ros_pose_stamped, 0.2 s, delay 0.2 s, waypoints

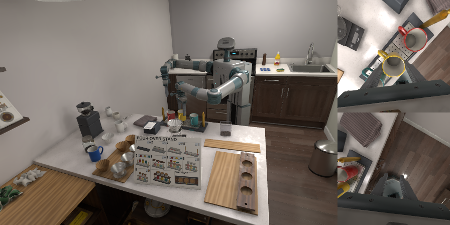R 602 -248 200, 0 0 -100, -46 -89 0, 44. L 596 84 130, 0 0 -100, 3 -100 0, 75. Base. Camera 1239 1510 923, -30 -84 -45, -92 38 -10
right_pose: {position: {x: 0.6016, y: -0.2485, z: 0.1996}, orientation: {x: 0.971, y: -0.239, z: 0.000, w: 0.000}}
right_gripper: {position: 0.0442}
left_pose: {position: {x: 0.5961, y: 0.0840, z: 0.1296}, orientation: {x: 1.000, y: 0.013, z: 0.001, w: 0.002}}
left_gripper: {position: 0.0753}
base: {forward: 0.0000, left: 0.0000, turn_left: 0.000}

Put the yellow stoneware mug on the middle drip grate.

right_pose: {position: {x: 0.6016, y: -0.2492, z: 0.1995}, orientation: {x: 0.971, y: -0.238, z: 0.000, w: 0.001}}
left_pose: {position: {x: 0.5961, y: 0.0837, z: 0.1300}, orientation: {x: 1.000, y: 0.013, z: 0.001, w: 0.002}}
left_gripper: {position: 0.0652}
base: {forward: 0.0003, left: -0.0001, turn_left: 0.000}
